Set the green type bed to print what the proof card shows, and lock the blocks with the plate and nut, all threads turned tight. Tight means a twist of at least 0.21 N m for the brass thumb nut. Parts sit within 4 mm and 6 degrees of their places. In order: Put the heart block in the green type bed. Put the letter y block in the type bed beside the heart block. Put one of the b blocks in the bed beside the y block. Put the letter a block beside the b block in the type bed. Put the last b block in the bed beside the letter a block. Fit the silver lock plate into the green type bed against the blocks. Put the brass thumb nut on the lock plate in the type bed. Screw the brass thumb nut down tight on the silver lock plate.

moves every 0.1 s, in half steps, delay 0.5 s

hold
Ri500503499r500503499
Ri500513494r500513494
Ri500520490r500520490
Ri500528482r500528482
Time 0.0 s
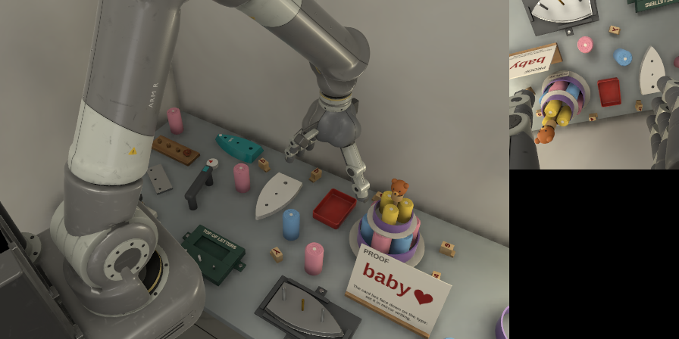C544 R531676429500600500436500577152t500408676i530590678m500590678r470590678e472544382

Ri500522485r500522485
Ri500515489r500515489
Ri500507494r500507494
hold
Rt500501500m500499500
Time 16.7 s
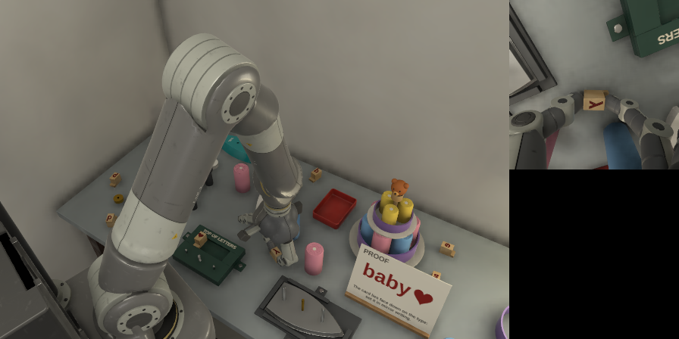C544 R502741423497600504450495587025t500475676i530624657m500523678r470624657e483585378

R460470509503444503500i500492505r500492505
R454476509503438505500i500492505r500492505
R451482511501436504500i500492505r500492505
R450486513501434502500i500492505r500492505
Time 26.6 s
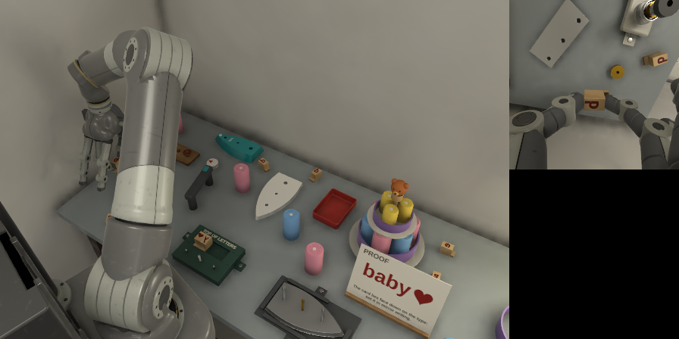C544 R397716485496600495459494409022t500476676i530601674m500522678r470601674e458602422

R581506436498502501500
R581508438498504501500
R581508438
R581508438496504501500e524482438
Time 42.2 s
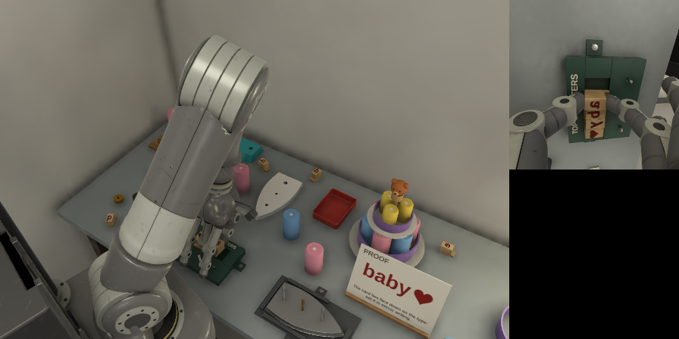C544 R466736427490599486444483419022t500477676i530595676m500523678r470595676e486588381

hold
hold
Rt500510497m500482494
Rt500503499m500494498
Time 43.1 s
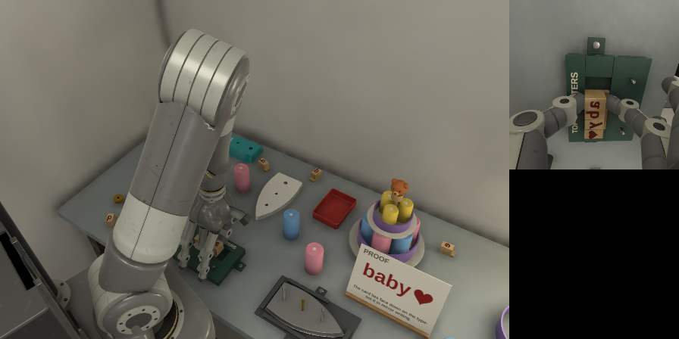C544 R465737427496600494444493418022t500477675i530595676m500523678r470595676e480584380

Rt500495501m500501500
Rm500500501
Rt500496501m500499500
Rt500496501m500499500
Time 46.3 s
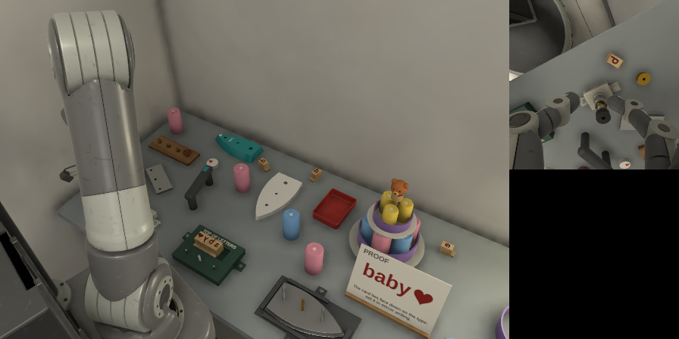C544 R399718451498600505467495594037t500469676i530625656m500529678r470625656e440580393

R501516498
hold
hold
hold
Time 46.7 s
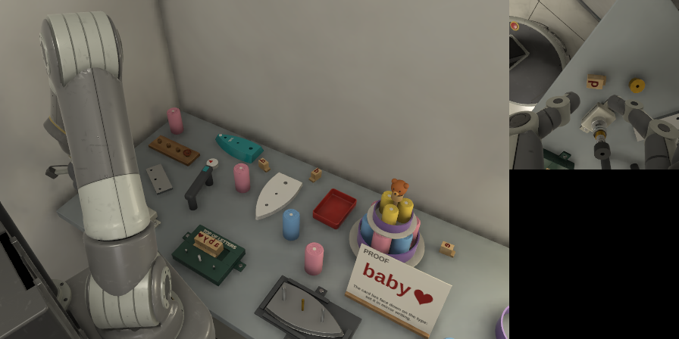C544 R389732455501600505500495600037t500469676i530625657m500529678r470625657e432587405

R500512500
R499526502500502500500
R499530502
R502524501t500504500m500496500
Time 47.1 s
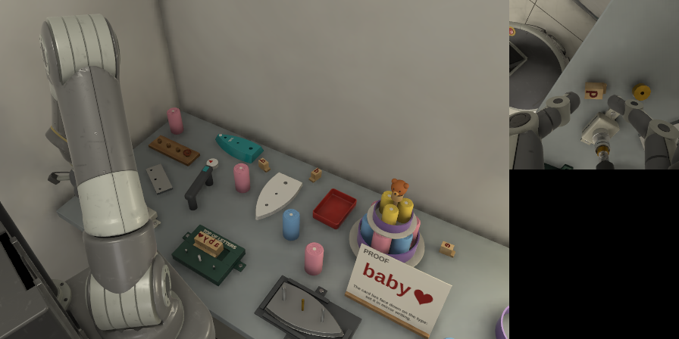C544 R389734455500600505501495600037t500469676i530625657m500529678r470625657e431588406

R502516499501500502500t500505500m500495500
R500510500t500505500
Rt500505500m500495500
Rt500505500m500495500
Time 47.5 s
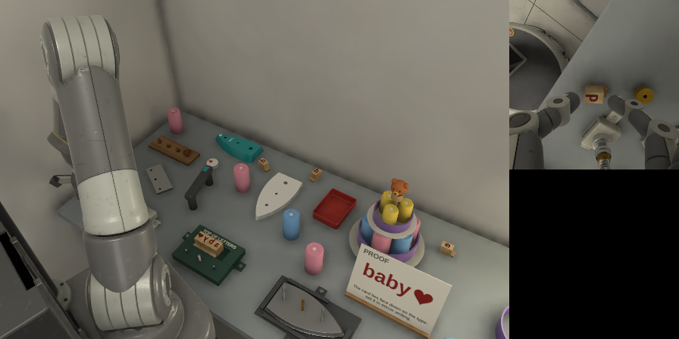C544 R388739455500600505502495600037t500469676i530625657m500529678r470625657e430590409

Rt500501500m500495500
Rt500504498i500498502m500493497r500498502
R500498500t500509496i500493506m500485494r500493506
R500482500t500515495i500493506m500479491r500493506
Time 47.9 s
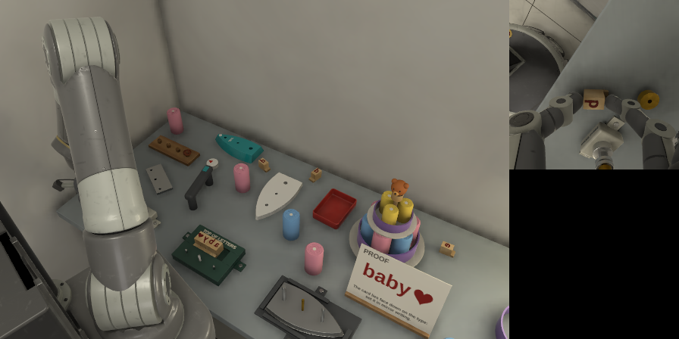C544 R388741455499600506502494600027t500474676i530625657m500524678r470625657e429591411

R502462499500502500500t500514495i500492506r500492506
R507438498500506500500t500514495i500492506r500492506
R513418500500512500500i500492506r500492506
R525404499500526500500i500492505r500492505
R540400497500542500500i500492505r500492505
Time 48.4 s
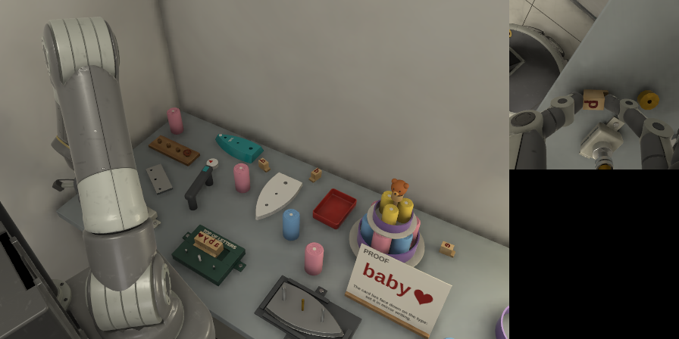C544 R388739455499600506502494600023t500475675i530620661m500521677r470620661e430590410

R554416495498556499500i500492505r500492505
R562440493498566499500i500492505r500492505
R564464496498568499500i500492505r500492505
R566480496498568499500
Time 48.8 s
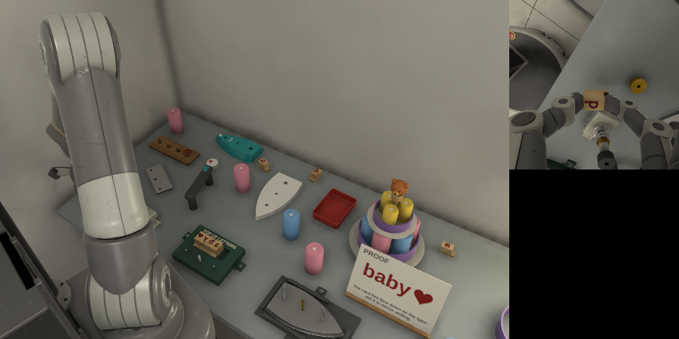C544 R391725455500600506509494599022t500476675i530612667m500521677r470612667e434582397

R566490496498568499500
R566498494498568499500
R564506494501568498500
R564510496501568498500
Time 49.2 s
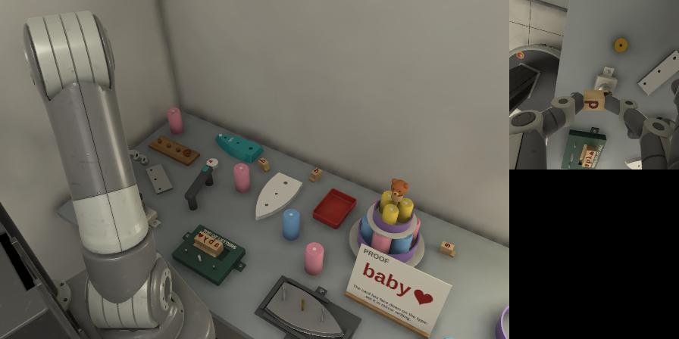C544 R403709454502600506551494586022t500476675i530602673m500521677r470602673e437576382

R566512496501568498500
R566516496500566500500
R564516494500566500500
R564514494499568498500
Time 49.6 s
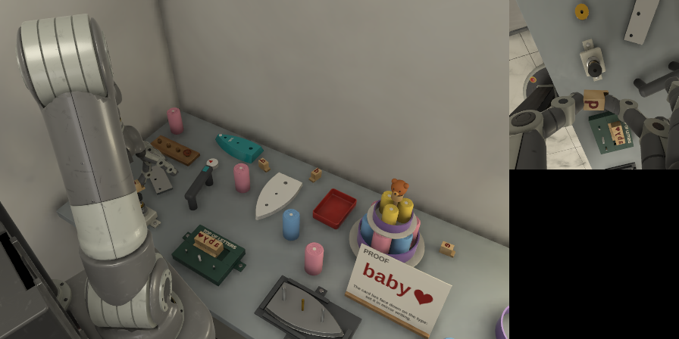C544 R419707453505600503590495543022t500476675i530598675m500521677r470598675e439575379

R566514496499568498500
R566516496500566500500
R566516496501566498500
R566514494501568498500
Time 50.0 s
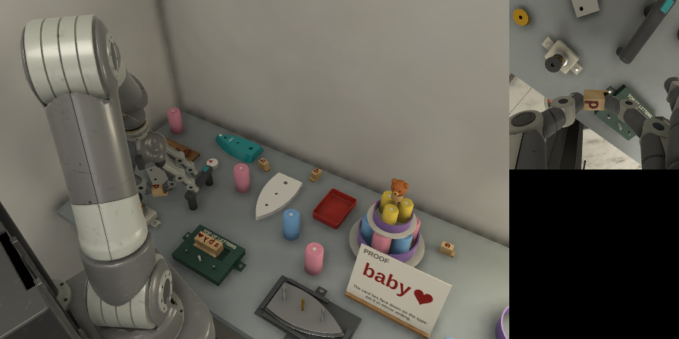C544 R432710452505600501600495499022t500476675i530598675m500521677r470598675e441575379

R566514496501568498500
R564516496500566500500
R564516494500566500500
R566514494501568498500
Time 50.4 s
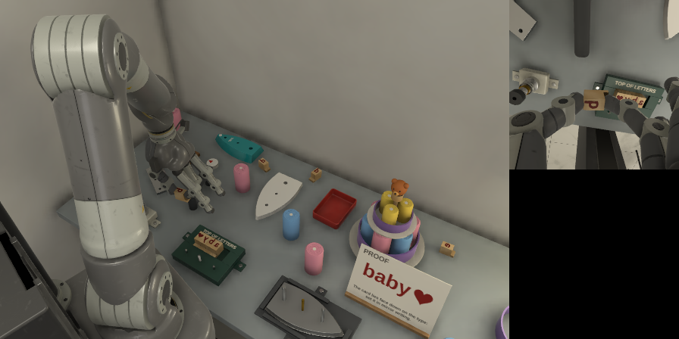C544 R448714451505600497583494444022t500476675i530598675m500521677r470598675e443576382

R566514494501568498500
R566514496501566498500
R566516494501566498500
R564514494500566500500
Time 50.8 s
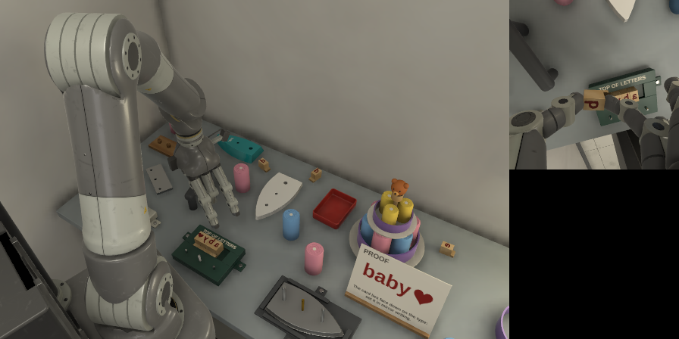C544 R460717450503600495549494413022t500476675i530598675m500521677r470598675e447577386

R557512496500560500500
R549512498501550498500
R537510496501538498500
R526504497500526500500
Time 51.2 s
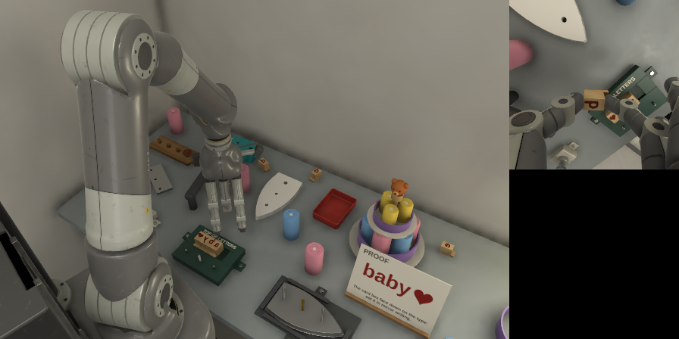C544 R475720449500600494499494400022t500476675i530598675m500521677r470598675e450580391

R515502498500514500500
R504502499
hold
hold
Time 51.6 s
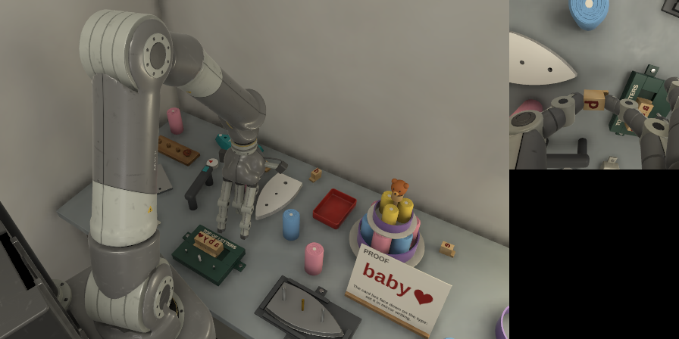C544 R487723448498600495455494411022t500476675i530598675m500521677r470598675e454582395

B499500500
B491500498
B477500493
B461500489
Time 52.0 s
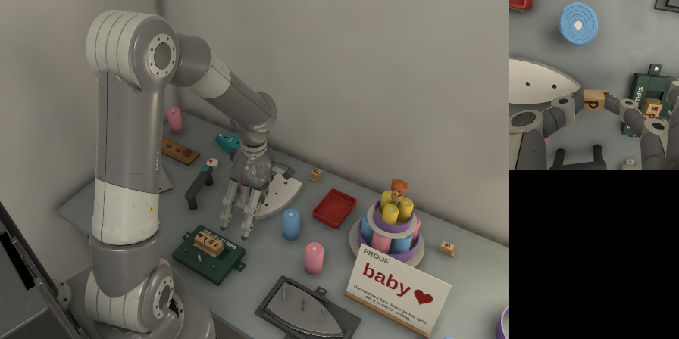C544 R489724448497600495449494414022t500476675i530598675m500521677r470598675e454582396

B451501486
B448501485
B452501487
B460500490
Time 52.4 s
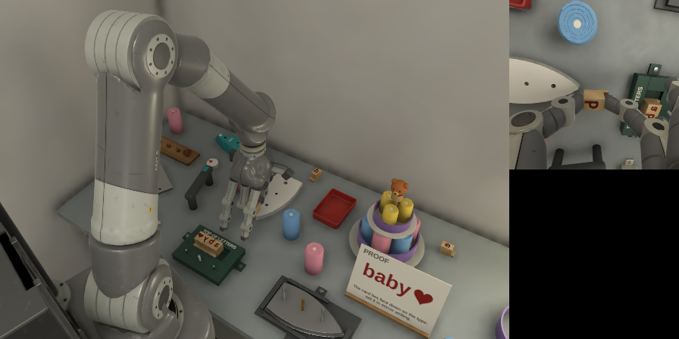C544 R488724447497600494449494414022t500476675i530598675m500521677r470598675e451582393

B474500494
hold
hold
hold
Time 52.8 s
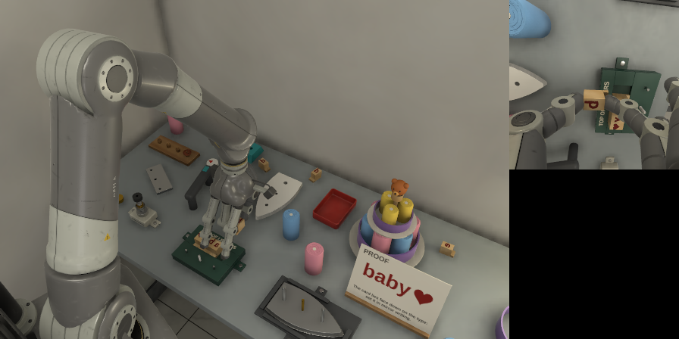C544 R474724428497600495445494417022t500476675i530598675m500521677r470598675e436582378

hold
hold
hold
hold
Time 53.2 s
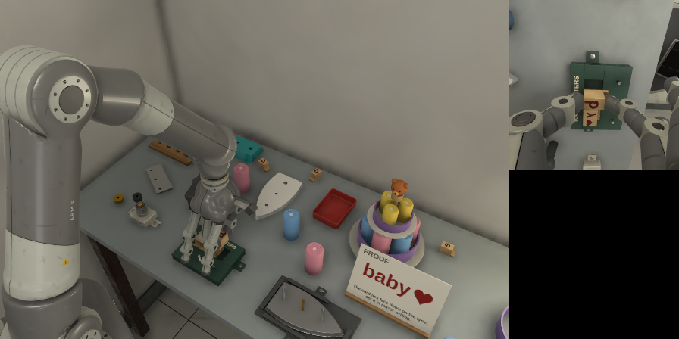C544 R470724424498600495444495417022t500476675i530598675m500521677r470598675e432582374

hold
R496518499492500506500
R492536498484502512500
R494528500487502509500
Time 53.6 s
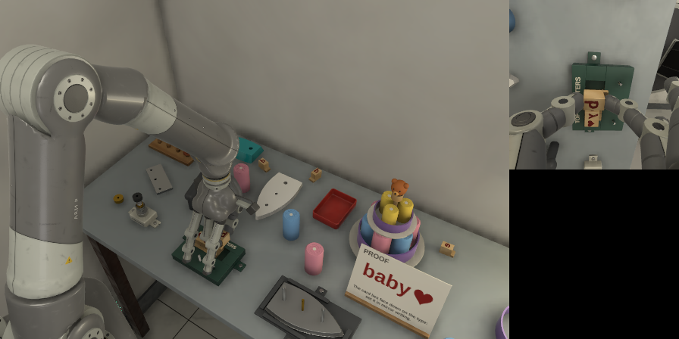C544 R470724424497600495444494417022t500476675i530598675m500521677r470598675e432582374

hold
hold
hold
hold
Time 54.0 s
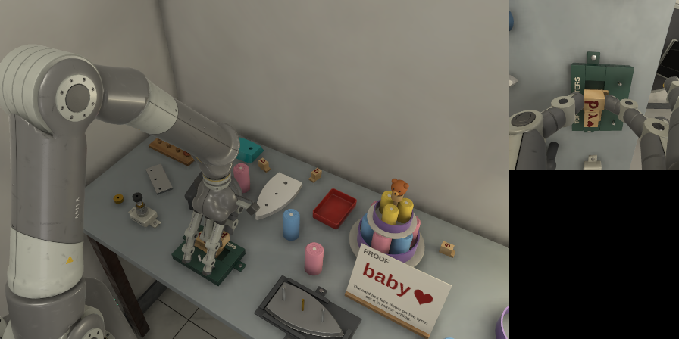C544 R469728424493599489444487418022t500476675i530598675m500521677r470598675e434585379

R500500500
R502502501
R503504505
R503512505
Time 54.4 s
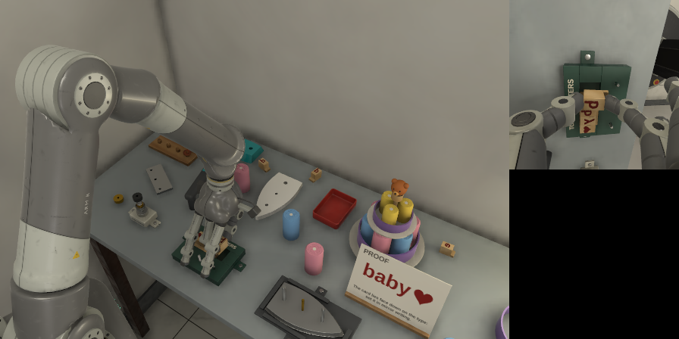C544 R469729423492599487444485418022t500476675i530598675m500521677r470598675e434586381

R501522502
R501524502
R499520502
R498516501e494508513
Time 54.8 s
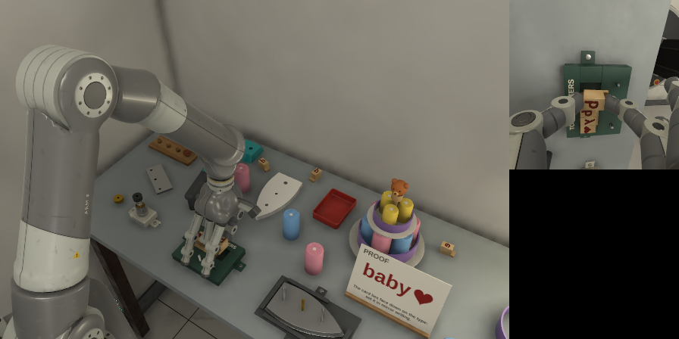C544 R469729424492599487444485418022t500476675i530598675m500521677r470598675e435587381

R498512501e490506514
R499510502e493504510
R501508502e498504508
R500506500505500497500e496498501
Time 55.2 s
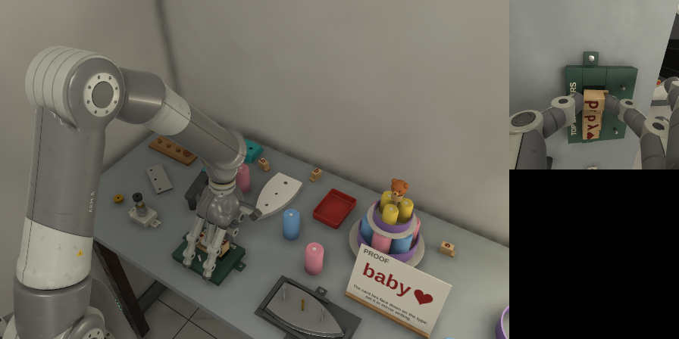C544 R469734425492599487444484419022t500476675i530598675m500521677r470598675e436589384

R499504498510500495500e488490490
R497506495510500493500
R497506495509500492500
R499506498506500495500e488496497
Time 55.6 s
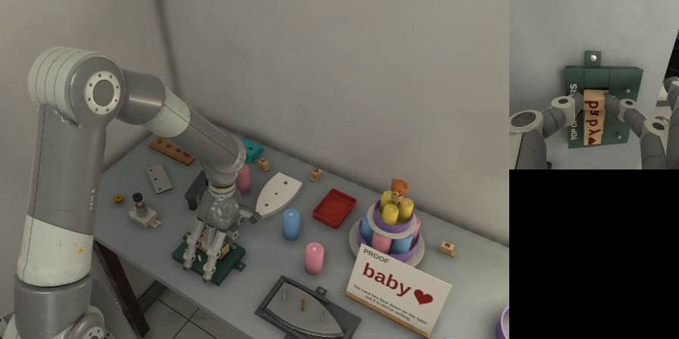C544 R469736425492599487444485419022t500476675i530598675m500521677r470598675e435591387

R499504498502500499500e493500504
R501504498
hold
hold
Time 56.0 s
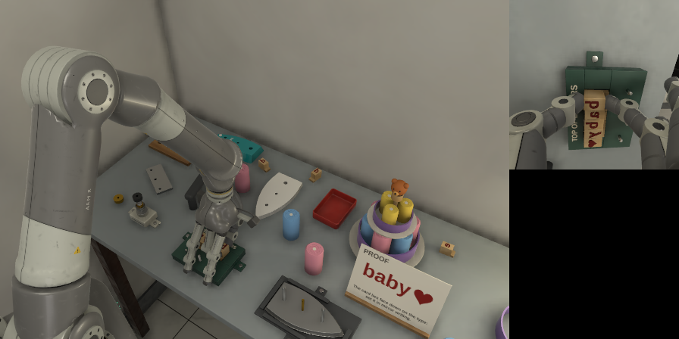C544 R468737425496600493444492418022t500476675i530598675m500522677r470598675e432588385

Rt500506498m500489496
Rt500501500m500499500
Rt500498500m500501500e494504507
Rt500497500m500502500
